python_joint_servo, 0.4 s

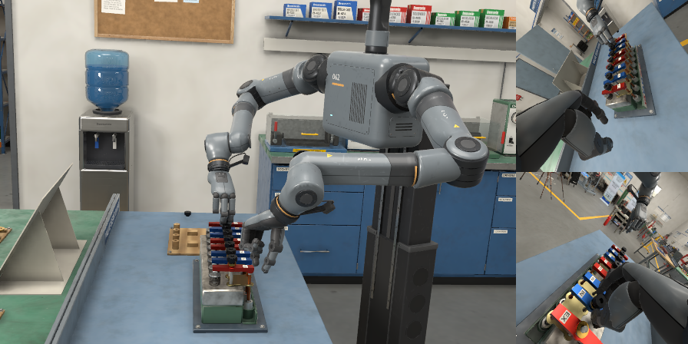R joints 30 69 -62 123 69 -40 -21, 434 -128 177, 1 -1 -100, 25 97 -1, 25, tips 17 26 124, 25 68 125, 6 66 124, -13 40 66. L joints 15 64 -24 103 90 -58 -60, 539 300 217, 17 4 -98, -25 97 0, 13, tips 16 -26 123, 25 -67 125, 6 -43 74, -13 -40 67. Torso joints 892. Base. Camera 1129 1417 719, -44 -87 -23, -89 45 5
right.servo_j([0.523, 1.197, -1.076, 2.154, 1.210, -0.690, -0.362])
right.gripper.move(0.025)
right.move_thumb(0.017, 0.026, 0.124)
right.move_index(0.025, 0.068, 0.125)
right.move_middle(0.006, 0.066, 0.124)
right.move_ring(-0.013, 0.040, 0.066)
left.servo_j([0.264, 1.125, -0.425, 1.798, 1.570, -1.009, -1.050])
left.gripper.move(0.013)
left.move_thumb(0.016, -0.026, 0.123)
left.move_index(0.025, -0.067, 0.125)
left.move_middle(0.006, -0.043, 0.074)
left.move_ring(-0.013, -0.040, 0.067)
torso.move(0.892)
base.move(0.000, 0.000, 0.000)

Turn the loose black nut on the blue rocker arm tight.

right.servo_j([0.583, 1.189, -1.091, 2.120, 1.376, -0.724, -0.548])
right.gripper.move(0.026)
right.move_middle(0.006, 0.069, 0.125)
right.move_ring(-0.013, 0.040, 0.067)
left.servo_j([0.264, 1.124, -0.425, 1.795, 1.572, -1.010, -1.053])
left.move_ring(-0.013, -0.040, 0.066)
